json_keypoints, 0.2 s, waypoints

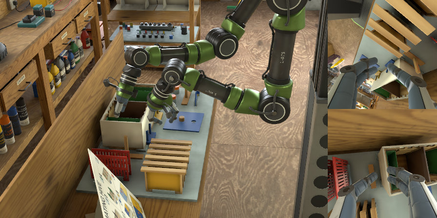R 656 107 207, 35 -23 -91, -7 -97 23, 20, tips 0 -19 145, 12 18 147, -12 18 146. L 471 153 208, -5 -41 -91, 87 42 -24, 21, tips 0 19 145, 12 -19 147, -12 -18 147. Base. Camera 195 1602 1089, 16 -85 -49, -99 -16 -4
{"right": {"points": [614.6, 135.1, 316.1, 657.8, 126.7, 202.6, 655.2, 87.3, 211.7], "thumb": [0.0, -19.5, 145.2], "index": [11.5, 18.1, 146.6], "middle": [-11.5, 18.1, 146.3]}, "left": {"points": [476.8, 201.3, 317.2, 488.5, 161.2, 202.8, 452.8, 143.9, 212.5], "thumb": [0.0, 19.4, 145.3], "index": [11.5, -18.9, 147.0], "middle": [-11.5, -18.1, 146.8]}, "base": [0.0, 0.0, 0.000]}

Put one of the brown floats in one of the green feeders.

{"right": {"points": [614.6, 134.3, 316.1, 657.8, 126.2, 202.6, 655.1, 86.7, 211.7], "thumb": [0.0, -19.6, 145.1], "index": [11.5, 18.3, 146.6], "middle": [-11.5, 18.2, 146.2]}, "left": {"points": [476.8, 200.7, 317.3, 488.4, 160.7, 202.9, 452.8, 143.4, 212.7], "thumb": [0.0, 18.9, 145.6], "index": [11.5, -18.8, 147.0], "middle": [-11.5, -18.0, 146.9]}, "base": [0.0, 38.6, 0.000]}
